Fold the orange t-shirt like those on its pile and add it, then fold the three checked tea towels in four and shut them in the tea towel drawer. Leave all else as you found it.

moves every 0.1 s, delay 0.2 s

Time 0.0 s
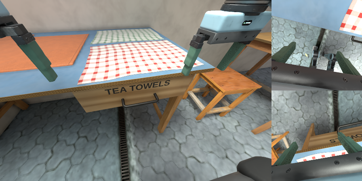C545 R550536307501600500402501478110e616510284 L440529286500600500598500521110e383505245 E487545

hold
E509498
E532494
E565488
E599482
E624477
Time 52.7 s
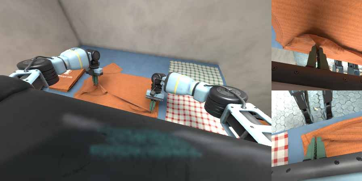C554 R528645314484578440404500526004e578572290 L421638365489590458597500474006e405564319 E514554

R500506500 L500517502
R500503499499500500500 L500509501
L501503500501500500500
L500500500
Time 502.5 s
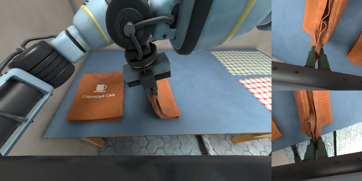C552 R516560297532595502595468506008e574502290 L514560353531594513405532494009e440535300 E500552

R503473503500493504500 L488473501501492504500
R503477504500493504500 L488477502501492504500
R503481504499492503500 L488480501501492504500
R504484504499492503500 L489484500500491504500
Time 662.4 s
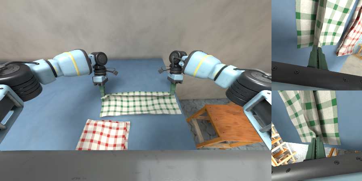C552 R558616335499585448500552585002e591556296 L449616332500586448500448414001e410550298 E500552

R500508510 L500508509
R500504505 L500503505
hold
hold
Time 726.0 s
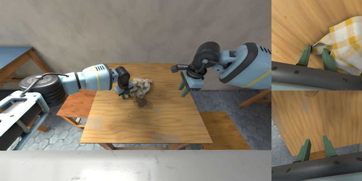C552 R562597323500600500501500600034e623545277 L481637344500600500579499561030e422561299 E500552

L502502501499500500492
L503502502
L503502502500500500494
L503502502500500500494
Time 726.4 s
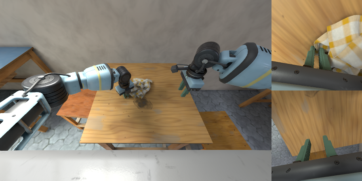C552 R562597323500600500501500600034e623545277 L482637345501600500579499561011e424561299 E500552

L502502501
L502502501
hold
hold
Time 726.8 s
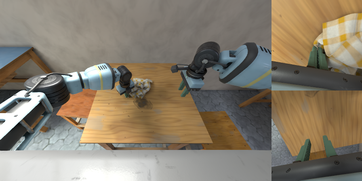C552 R562597323500600500501500600034e623545277 L483637346500600500579500561002e426561300 E500552

hold
hold
L499495497500502500500
L497488494500504501500
L495480491500508501500
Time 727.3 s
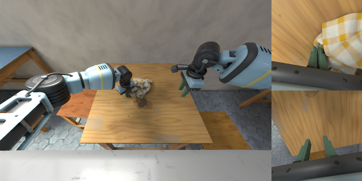C552 R562597323500600500501500600034e623545277 L483637346500600500579500561002e426561300 E500552

L493477487500511500500
L490476484500514500500
L488478482500515500500
L488479481499515500500
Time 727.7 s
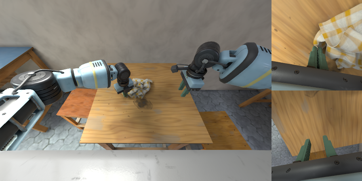C552 R562597323500600500501500600034e623545277 L481629341500600500587500550002e420557299 E500552

L487480480499515500500e478486495
L487480481500516500500e479484495
L486480482500516500500
L485481482499515501500
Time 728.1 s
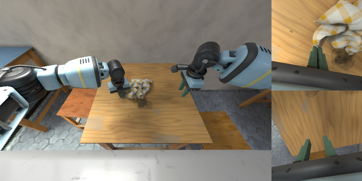C552 R562597323500600500501500600034e623545277 L475620333500600501596500529002e410552298 E500552

L484480483499515501500
L483482483499515500500
L483482484499514500500
L486486487500511500500
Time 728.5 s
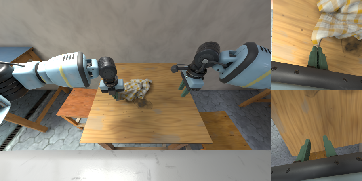C552 R562597323500600500501500600034e623545277 L469611325500600500600500506002e401546295 E500552

L490490491500508500500
L495496495
hold
hold
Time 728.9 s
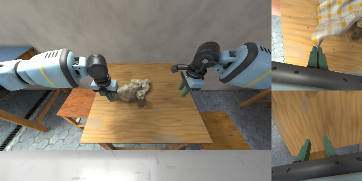C552 R562597323500600500501500600034e623545277 L463606320500600501600500491002e393543291 E500552

hold
L500500500
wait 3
L503494504501504500500
L506488507503508499500
L510482511505511498500
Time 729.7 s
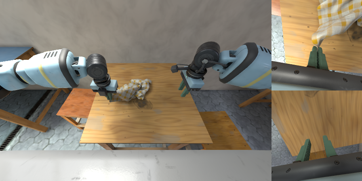C552 R562597323500600500501500600034e623545277 L463606320500600500600500491002e393543291 E500552

L512478513505513498500e505487503
L513475514506514498500
L512475513506515498500
L512475512506515498500
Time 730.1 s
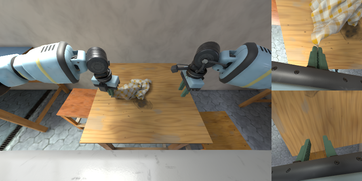C552 R562597323500600500501500600034e623545277 L467599324502600506597499476002e395539292 E500552

L511474512506515498500
L511474511506514498500
L511475511506514498500
L511474510506515498500
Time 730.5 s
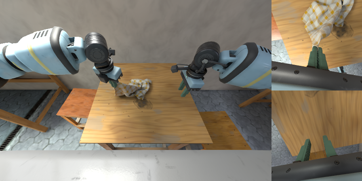C552 R562597323500600500501500600034e623545277 L472588330508599514589499455002e397535293 E500552

L510474509506515498500e504486500
L509474508508513499500e502486499
L508473508510512500500
L508474508511512500500
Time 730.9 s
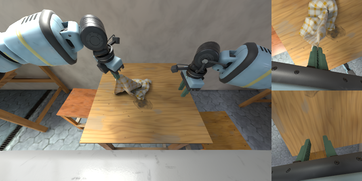C552 R562597323500600500501500600034e623545277 L477577334514597520577502437002e399530293 E500552

L509472508511512500500
L508473508511511500500
L508472508511511500500
L508472507511512500500
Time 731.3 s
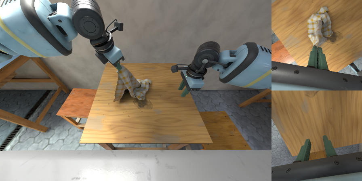C552 R562596323500600500501500600034e623545277 L480565337519593532565512425002e399525292 E500552

L508471507511512500500e501487497
L508471506510512500500
L507472505510512500500
L506472505511512500500
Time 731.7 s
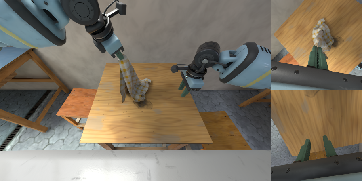C552 R562597323500600500501500600034e623545277 L484553340525587543551525418002e399521291 E500552

L506471505511511500500
L506471504511511500500
L505471503511511501500
L503471502512510502500
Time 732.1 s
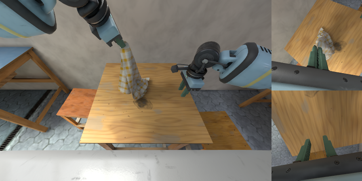C552 R562597323500600500501500600034e623545277 L487540343533580550536539415002e399518290 E500552

L503471502513508504500e500486495
L503471502513507505500
L503471502513507505500
L502471502513507505500
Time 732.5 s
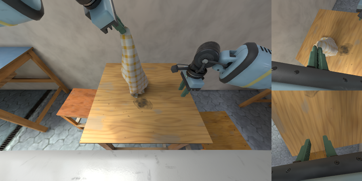C552 R562597323500600500501500600034e623545277 L488528344539571559522554419002e398514289 E500552

L502470503514507506500
L502470502514507506500
L503470501513507505500
L502470501513507505500
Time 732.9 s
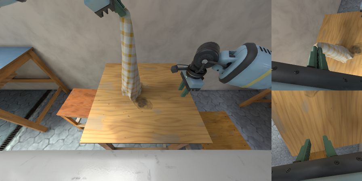C552 R562597323500600500501500600034e623545277 L489516345540562568509571430002e399510287 E500552

L502470502514506505500e500490495
L501470502514506505500e498489493
L501471501513507505500
L501477501510505504500
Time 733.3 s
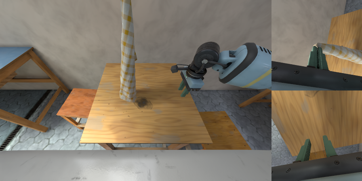C552 R562597323500600500501500600034e623545277 L490503345543551575496584445002e399506286 E500552

L501483501507504503500
L501492500504502501500
L500497500
hold
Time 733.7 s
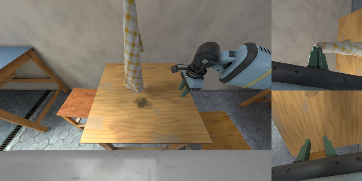C552 R562597323500600500501500600034e623545277 L491493346546542578487590459002e399503284 E500552

L500500500500500500500
hold
hold
hold
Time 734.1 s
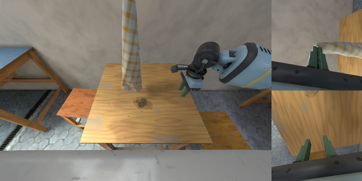C552 R562597323500600500501500600034e623545277 L491492346546541579487591460002e399503284 E500552

hold
hold
hold
hold
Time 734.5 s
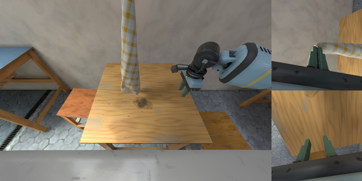C552 R562597323500600500501500600034e623545277 L491492346546541579487591460002e399503284 E500552

hold
hold
hold
hold
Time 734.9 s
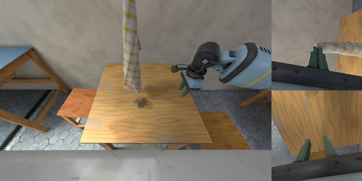C552 R562597323500600500501500600034e623545277 L491492346546541579487591460002e399503284 E500552

hold
hold
hold
hold
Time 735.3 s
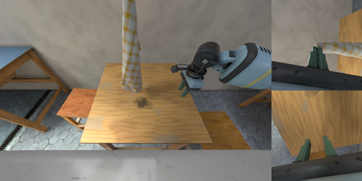C552 R562597323500600500501500600034e623545277 L491492346546541579487591460002e399503284 E500552

hold
hold
hold
hold
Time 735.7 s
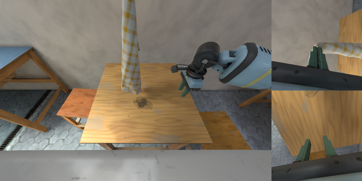C552 R562597323500600500501500600034e623545277 L491492346546541579487591460002e399503284 E500552

hold
hold
hold
hold
